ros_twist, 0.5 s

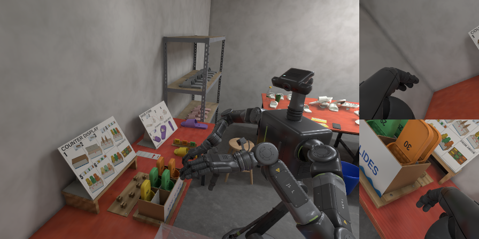R 402 -281 82, 19 1 -98, 98 -5 19, 76, tips 15 1 124, 24 92 125, 7 93 125, -10 40 66, -21 39 59. L 530 254 426, 57 -6 -82, -82 9 -57, 96, tips 15 12 123, 21 -106 124, 4 -106 125, -13 -107 122, -28 -104 102. Base. Camera 693 761 867, -18 -90 -40, -98 19 2

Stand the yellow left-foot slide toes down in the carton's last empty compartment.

right_twist: {linear: {x: -0.022, y: -0.120, z: -0.028}, angular: {x: 0.34, y: 0.33, z: -1.13}}
right_gripper: {position: 0.076}
right_thumb: {thumb_x: 0.000, thumb_y: 0.000, thumb_z: 0.000}
right_index: {index_x: 0.000, index_y: 0.000, index_z: 0.000}
right_middle: {middle_x: 0.000, middle_y: 0.000, middle_z: 0.000}
right_ring: {ring_x: 0.000, ring_y: 0.000, ring_z: 0.000}
right_little: {little_x: 0.000, little_y: 0.000, little_z: 0.000}
left_twist: {linear: {x: 0.000, y: 0.000, z: 0.000}, angular: {x: 0.00, y: 0.00, z: 0.00}}
left_gripper: {position: 0.096}
left_thumb: {thumb_x: 0.000, thumb_y: 0.000, thumb_z: 0.000}
left_index: {index_x: 0.000, index_y: 0.000, index_z: 0.000}
left_middle: {middle_x: 0.000, middle_y: 0.000, middle_z: 0.000}
left_ring: {ring_x: 0.000, ring_y: 0.000, ring_z: 0.000}
left_little: {little_x: 0.000, little_y: 0.000, little_z: 0.000}
cmd_vel: {linear: {x: 0.000, y: 0.000}, angular: {z: 0.000}}
